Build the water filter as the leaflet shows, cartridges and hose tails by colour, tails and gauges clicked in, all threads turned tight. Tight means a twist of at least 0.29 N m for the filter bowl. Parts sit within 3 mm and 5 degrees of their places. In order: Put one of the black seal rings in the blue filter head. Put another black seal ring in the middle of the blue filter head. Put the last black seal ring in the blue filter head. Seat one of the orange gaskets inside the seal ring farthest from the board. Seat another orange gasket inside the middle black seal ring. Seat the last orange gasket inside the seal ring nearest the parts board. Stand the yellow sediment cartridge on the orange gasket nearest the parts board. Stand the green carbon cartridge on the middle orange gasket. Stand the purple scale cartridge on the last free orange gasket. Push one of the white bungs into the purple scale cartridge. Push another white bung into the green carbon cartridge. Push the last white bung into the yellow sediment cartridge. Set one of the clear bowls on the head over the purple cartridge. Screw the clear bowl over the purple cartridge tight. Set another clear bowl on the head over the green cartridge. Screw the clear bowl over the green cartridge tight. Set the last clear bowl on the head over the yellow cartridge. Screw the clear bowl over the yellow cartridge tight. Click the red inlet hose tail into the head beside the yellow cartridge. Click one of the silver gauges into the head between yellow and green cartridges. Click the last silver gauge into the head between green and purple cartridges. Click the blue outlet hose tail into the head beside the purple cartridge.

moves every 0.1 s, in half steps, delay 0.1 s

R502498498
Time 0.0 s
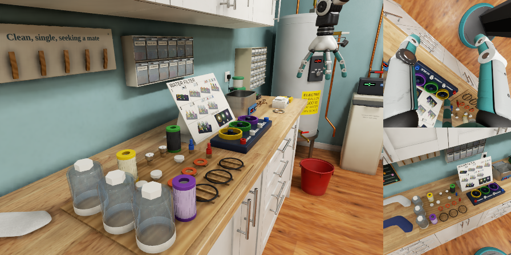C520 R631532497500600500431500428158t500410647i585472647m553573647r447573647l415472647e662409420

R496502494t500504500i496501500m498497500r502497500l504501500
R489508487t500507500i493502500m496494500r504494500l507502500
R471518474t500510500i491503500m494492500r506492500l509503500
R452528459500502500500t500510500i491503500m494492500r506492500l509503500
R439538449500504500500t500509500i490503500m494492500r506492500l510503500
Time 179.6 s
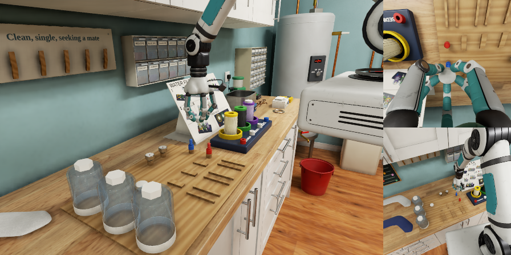C520 R506562459500600499400500500032t500476646i523493646m514520646r486519646l477493646e558427412

R570480574
R570482576500496500500
R570486578
R572490576500498498500
R572494576502498498500
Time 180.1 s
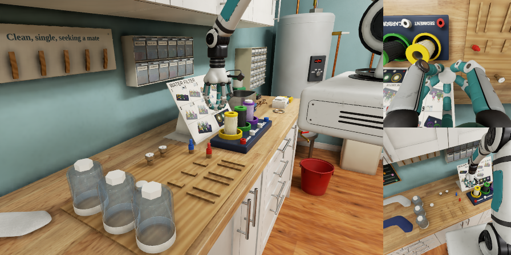C520 R524558481499600499400499496032t500476646i523493646m514520646r486519646l477493646e568426420

R572500576
R570504576
R568506574
R564508570
R557510559
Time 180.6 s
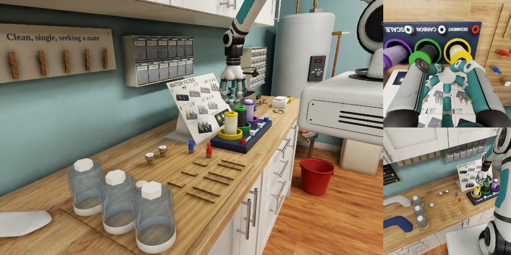C520 R544558502500600500400500495032t500476646i523493646m514520646r486519646l477493646e576431430

R546508547
R530504530
R517502517
R508500506
hold
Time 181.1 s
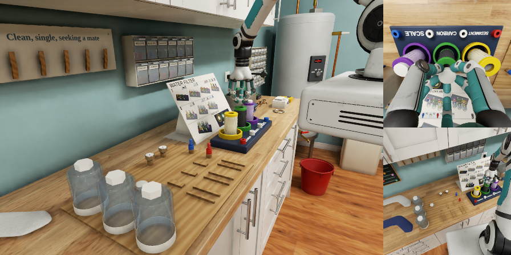C520 R554560513500600500400500495032t500476646i523493646m514520646r486519646l477493646e580436436

hold
R500498498
hold
R500498498
R498498498
hold
Rr510487492
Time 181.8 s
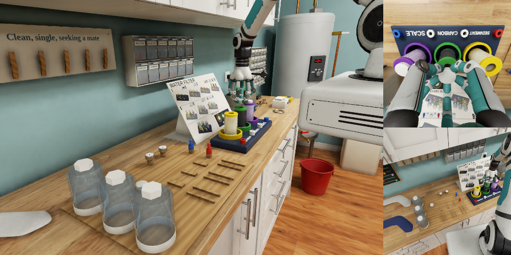C520 R554561514500600500400500495032t500476646i523493646m514520646r486519646l477493646e580436436

hold
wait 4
R502508496
R502516494
R502522494
R502520498
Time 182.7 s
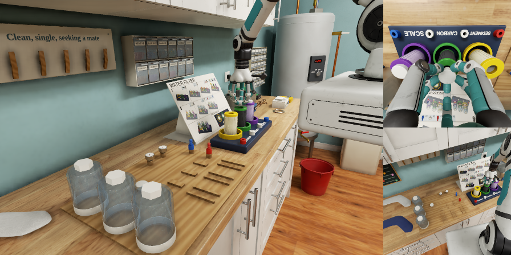C520 R554563513500600500400500495032t500476646i523493646m514520646r486520646l477493646e580437437

R502518500
R502512498
R502508496
hold
hold
R502502496t500506497i491503496m494492496r505494497l509503496
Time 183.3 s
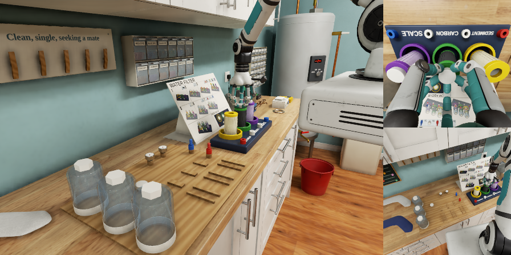C520 R554566513500600501400500495032t500476646i523493646m514520646r486520646l477493646e579439438

R502496496t500501500i499500500m500499500r500499500l501500500
Rt500499500i501500500m500501500r500501500l499500500
R502500498
Rt500499499i500500499m500500499r500500499l500500499
R500496498i501500500m501500500r499501500l499500500
R500486498t500496500i504499500m503503500r498503500l496499500
R502476498r498503500
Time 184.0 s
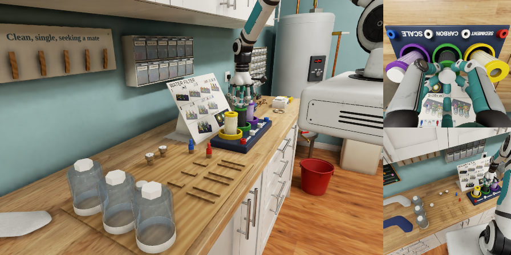C520 R554566513500600500400500495037t500474646i525492646m515522646r485521646l475492646e579439438

R502474498i503499500l497499500
R500478500l498499500
Rt500499500
R500496500r499501500
hold
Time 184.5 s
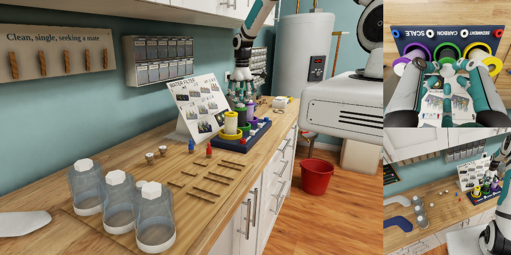C520 R554561514500600500400500495044t500470646i529491646m518524647r483524646l471491646e580436437

hold
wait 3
R502498496
hold
hold
hold
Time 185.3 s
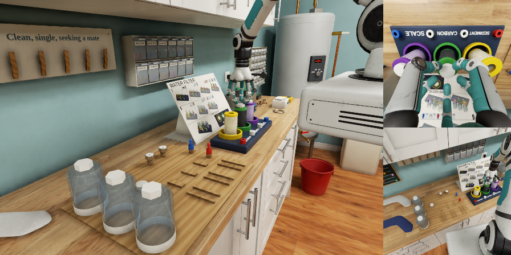C520 R554561513500600500400500495045t500470646i529491646m518525647r482525646l471491646e580436436

Rt500502500i497501500m498497500r501498500l503501500
R500496500t500506500i494502500m496494500r503495500l506502500
Rt500509500i491503500m494492500r505493500l509503500
R502500498t500510500i493502500m497496500r507491500l510503500
Rt500504500i495501500m497495500r503497500l504501500
R502502498t500504500i496501500m497496500r503496500l504501500
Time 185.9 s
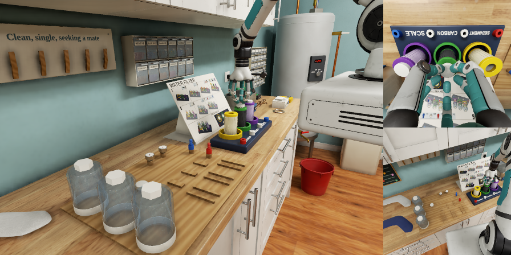C520 R554561514500600500400500495027t500480646i521494647m513518647r487518647l480494647e580436437

Rt500502499i495501498m497495498r502497498l504501498
R500500498t500510495i485505492m491487491r509487492l515505492
R500500498t500501500i499500500m499500500r501499500l501500500
R502504498t500503499i495502498m496495498r503496498l505502498
R502510498t500495503i506498504m504505504r496505504l494498504
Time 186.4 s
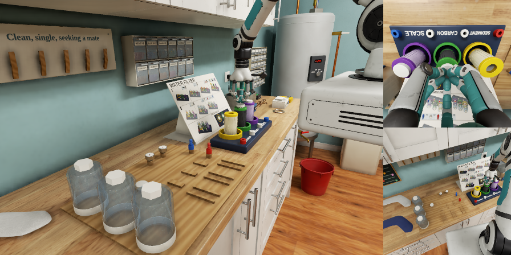C520 R554562514500600500400500495012t500485644i513496644m508511644r492511644l488496644e580437437

R502516498t500497502i504499502r498503502
R500518498r498503503
R500526496i504499502m503504502r498503502l496499502
R502528496t500497502i504499502m503505502r498503502
R502528496i505499502r497503502l496499502
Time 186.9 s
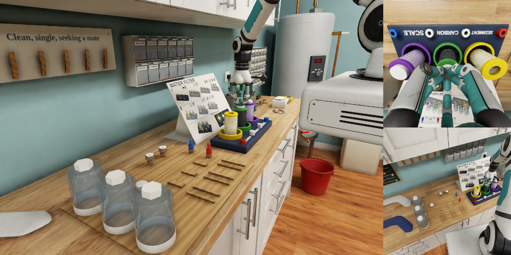C520 R554564514500600501400500495015t500484645i514495645m509512645r491513645l485495645e579438438

R502530496t500496503i505498503m503505503r497503503
Rt500495503i506498503m504505503r496503503l495498503
R500532496i506497503m504506503r496504503
Rt500494503i506497504m504506504l494497503
Ri507497504r495505504
Rt500493504m504507504l493497503
R502528496t500491504i510496504m506509504r493507504l491496503
R502514496t500486504i514495504m509513504r490511504l487495503
R502500496t500481503i519494503m512516503r488515503l483494502
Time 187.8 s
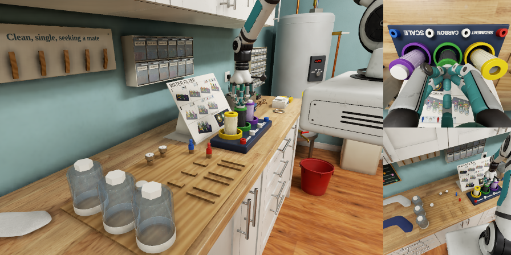C520 R554564514500600501400500495017t500484646i515495646m510514646r491513646l484494646e579439438

R502486496t500482501i522493502m513518502r486518502l489497500
R502470494t500492498i523493501m510515500r493510499l493498499
R497450490t500499498i508498499m502503499r499503498l497500499
R489440479i497501498m498497498r502498498l499500499
R472450464i492503499m497495499r502498499
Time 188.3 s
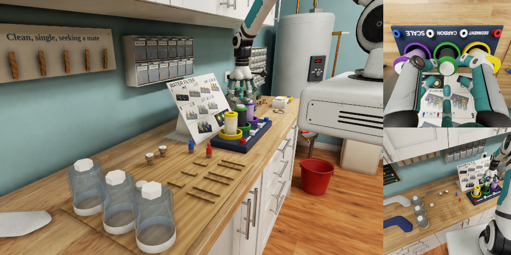C520 R554558513500600500400500495059t500464647i540487648m523532648r478530647l468489647e580435435

R457468446t500501500
R444488431
R434502420
R432512416
R432516416
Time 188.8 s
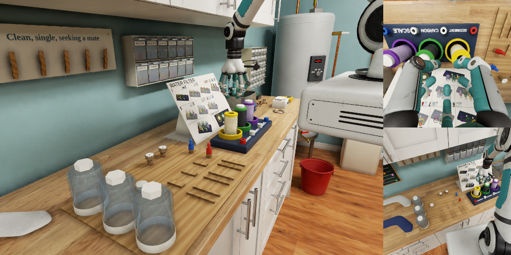C520 R541551498500600500400500495052t500466647i533490647m520528647r480528646l468489647e576427425

R434520418
R434522418
R434524418
R434524418
R434524418
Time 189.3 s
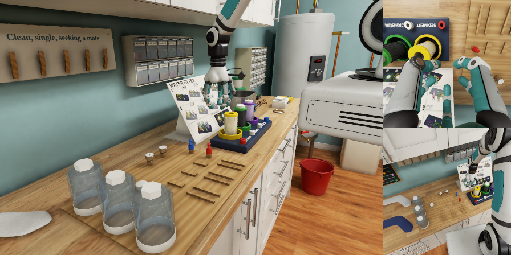C520 R521557475501600501400501495052t500466647i533490647m520527647r480528646l468489647e567425416

R434524418
R434524418
R434524420
R436526420
R436526420
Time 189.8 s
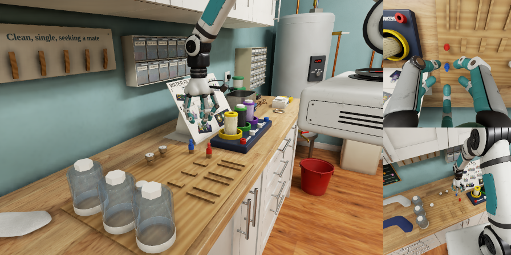C520 R502564453501600501400501495052t500466647i533490647m520527647r480528646l468489646e556427409

R434526420
R436526420
R436526420
R436526420
R436526420
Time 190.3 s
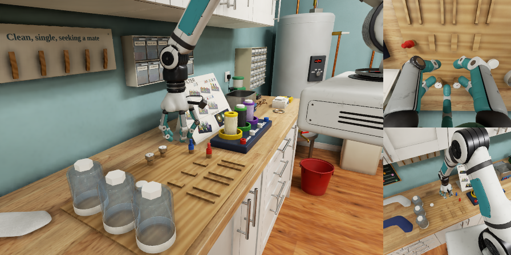C520 R484572431501600501400501495052t500466647i533490647m520527647r480528646l468489646e543433401

R436526420
R436526422
R438524425
R447520435
R461516448
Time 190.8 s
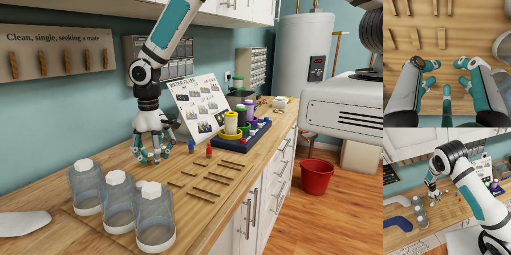C520 R465580409501600501400501495052t500466647i533490647m520527647r480528646l468489646e532442391

R474510465
R485504479
R494502492
hold
hold
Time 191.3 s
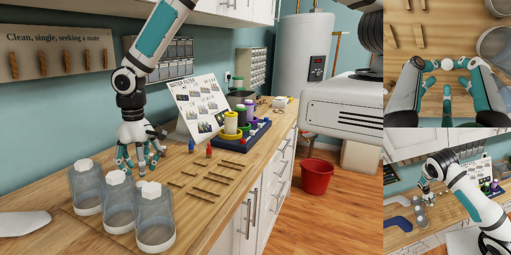C520 R458583400501600500400501495052t500466647i533490647m520527647r480528646l468489646e527447387

hold
hold
hold
R504496502
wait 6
R504508500
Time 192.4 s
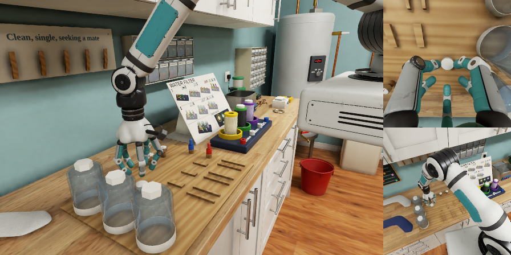C520 R458583401500600500400500495052t500466647i533490647m520527647r480528646l468489646e527447387

R504518500
R502534498
R502546498
R504546500
R504536500
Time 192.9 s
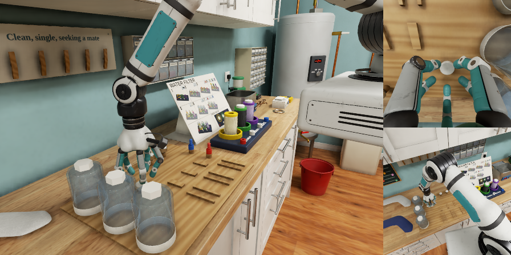C520 R458590400501600500400501495052t500466647i533490647m520527647r480528646l468489646e525452387

R504524500
R504514500
hold
hold
hold
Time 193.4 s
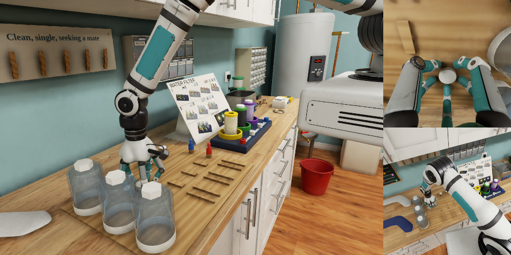C520 R458597401501600500400501495052t500466647i533490647m520527647r480528646l468489646e523456388

hold
Rt500504500i496501500m498497500r502497500l503501500
Rt500505500i495501500m497496500r503496500l504502500
Rt500505500i495502500m497496500l504502500
Rt500505500i494502500m497496500r503496500l505502500
R502498500t500505500i495502500m497496500r503496500l505501500
Rt500505500i494502500m497496500r503496500l505501500
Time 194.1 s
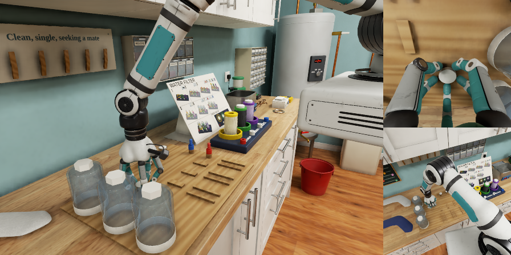C520 R458597401500600500400500495042t500472647i527491647m517523647r483524647l472491647e523456388

Rt500505500i494502500m497496500r503496500l505501500
Rt500501500i499500500m499500500r501500500l505502500
Rt500504498i494502497m497496498r503496498l504501498
Rt500509495i487504493m493490494r507490494l511504494
Rt500512493i482505490m490485491r510486491l515505491
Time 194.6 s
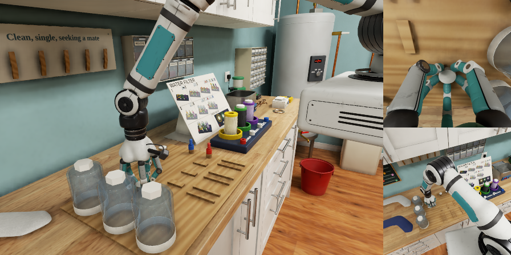C520 R458597401500600500400500495035t500476647i523493647m515521647r485521647l476492647e523456388

Rt500509496i486504493m492488494r508488494l512504494
R502490500m492489494r508489494
R502478500
R508458502
R515438511
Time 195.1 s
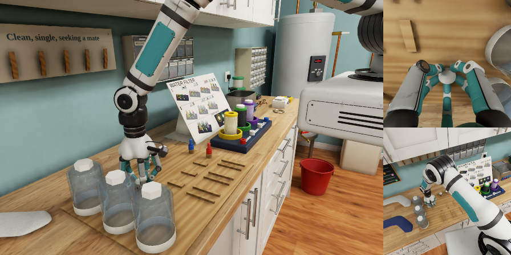C520 R458594401500600500400500495033t500477646i522493647m515520646r485521646l477493646e523455388

R525426525
R542428542
R555436557
R562446567
R566454572i487505494
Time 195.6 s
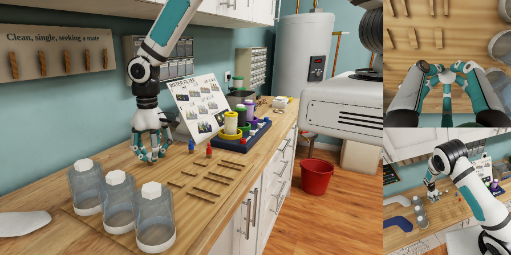C520 R468576411500600500400500495033t500477646i522493647m515520646r485521646l477493646e533440391

R566458572t500510495i486505493m491488493r509487493l513504493
R568462572500500500500t500511495i484506492m490486492r510486492l515505493
R570466574t500510496i485505493m491488493r509488493l513504494
R570468574t500508496i487505494m492489494r508489494l511504495
R570468574
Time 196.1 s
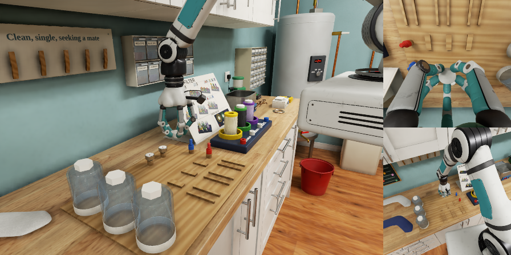C520 R486566431499600500400499495033t500477646i522493647m515520646r485520646l477492646e547429399

R570472576
R570474576t500509496i486505493l513504494
R572476576i487505494l512504494
R572480576
R572484578i486505493
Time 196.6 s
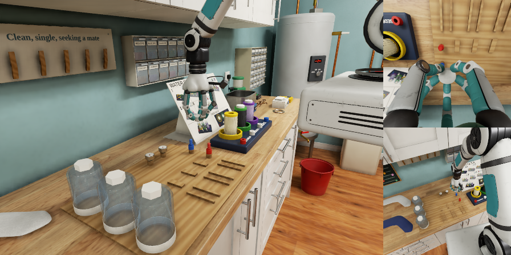C520 R505559452500600500400500495033t500477646i522493647m515520646r485520646l477492646e559423406

R572488578i487505493
R572492578i486505493
R572498576i487505494
R572504576t500510496i485505493m491488493r509488493l513505493
R570508574t500509496i487505494m492489494r508489494l512504494
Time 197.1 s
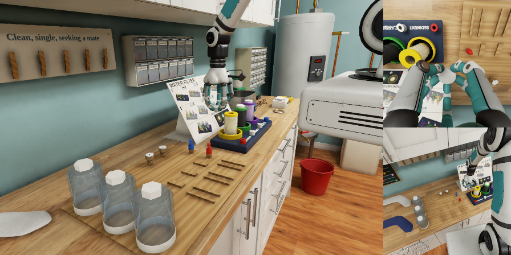C520 R524557474500600500400500495033t500477646i522493647m515520646r485520646l477492646e568423415

R562510567
R553510555i486505493r509489494l512505494
R540508540i487505493r508489494
R527504525l511504494
R513502513
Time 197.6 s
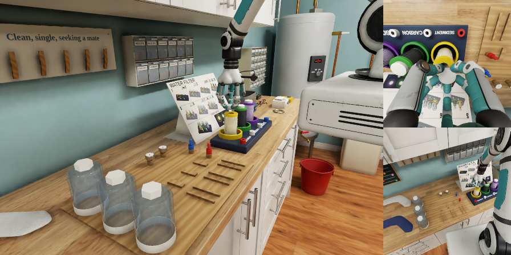C520 R538560489500600500400500495033t500477646i522493647m515520646r485521646l477493646e573427424

hold
R502498498
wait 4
R500498498
hold
hold
R502500498
hold
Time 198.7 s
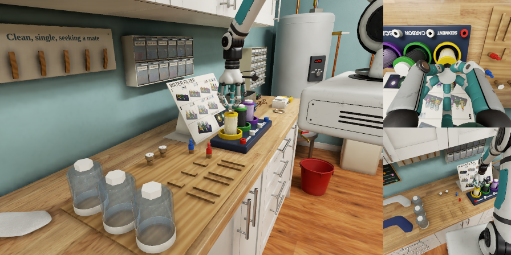C520 R539560490500600500400500495033t500477646i522493647m514520646r485520646l477493646e574427425

hold
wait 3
R502506498
R504516496
R504522496
R502522498
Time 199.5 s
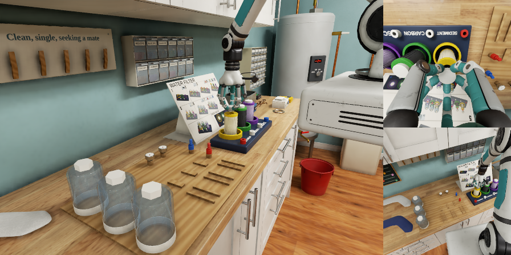C520 R539563490500600500400500495033t500477646i522493647m514520646r485520646l477493646e573428426

R502518500
R502512500
R502508498i486504493m491488493r509489493l512505494
Rt500510495i485505492m490487492r511487492l514506493
Rt500511494i483506491m489485491r512486491l515506492
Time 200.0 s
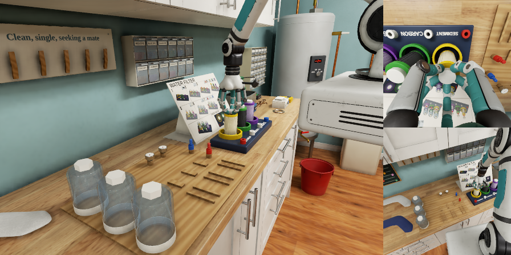C520 R539566490500600500400500495033t500477646i522493646m514520646r485520646l477493646e572430427

Rt500512494i482506491m489484490r512485491l516507492
R502504498t500509496i487504493m492488493r509488493l512505494
R502500498t500503499i495502498m497496498r503496498l504502498
R502496498t500499500i501500500m500501500r499500500l500499500
Rr500501500l499500500
R502498498t500499500i501500500m500501500r500501500
Rr500501500l499500500
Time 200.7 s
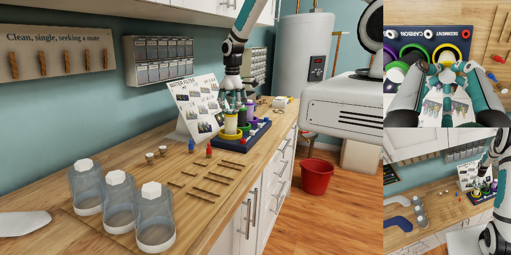C520 R539566490500600500400500495036t500475646i524493647m515522647r484522647l475492646e572430427

R502496498t500497500i502499500m502502500r498502500l497499500
R502486498t500494500i506498500m503504500r497504500l495498500
R502478498i505498500
R500474500m502502500r499501500l498499500
R500476502
R500486502
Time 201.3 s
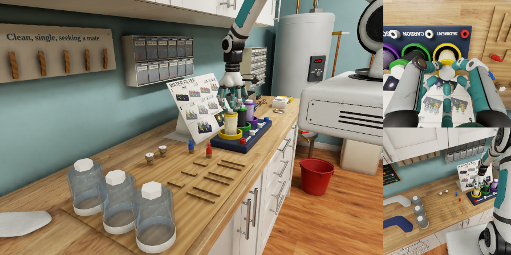C520 R539563490500600500400500495046t500469647i529491647m518525647r481526647l471490646e573428425

hold
hold
hold
R502498498t500503500i496501500m498497500r502497500l502501500
Rt500507500i493502500m496494500r504494500l506502500
Rt500510500i490503500m494492500r506492500l509503500
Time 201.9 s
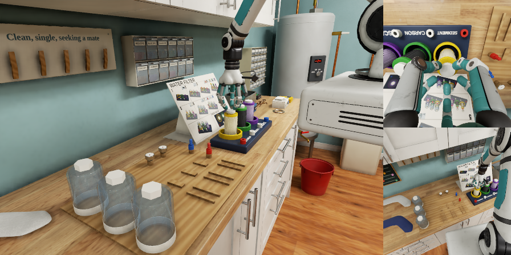C520 R539561490500600500400500495045t500470647i529491647m518525647r482525647l471491646e574428425

Rt500510500i494502500m494492500r506492500l510503500
R502500498t500505500i494502500m497495500r503496500l504501500
R502502498t500503500i496501500m497496500r503496500l505502500
Rt500505498i491503496m495493496r505493496l507502497
R502500498t500501500i498501500m499499500r501499500l501500500
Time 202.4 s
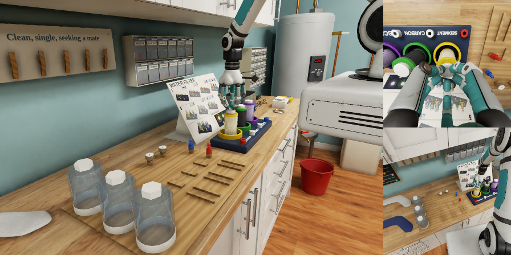C520 R539561490500600500400500495023t500481647i519494647m512516647r488516647l480493647e574428425

R502502498l500500501
R502504498i502499501
R502510500
R502516500l501500500
R502520498
